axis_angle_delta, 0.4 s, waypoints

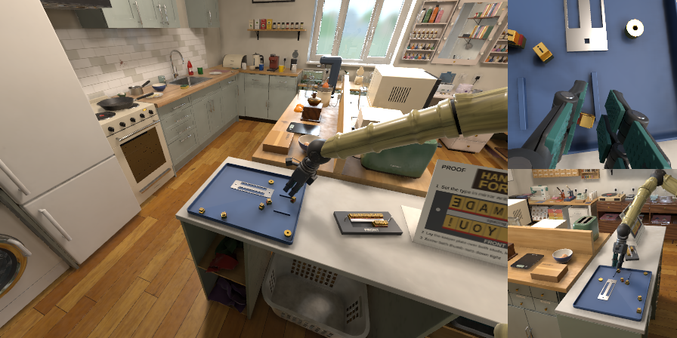R 763 -165 951, 24 27 -93, 75 -66 0, 24. Base. Camera 138 -1 1506, 81 0 -59, -1 -100 0

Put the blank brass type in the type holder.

position: 0.1 -0.1 -2.5; rotation: 0.06 0.13 -0.99 0.9
base: 0.0 0.0 0.0
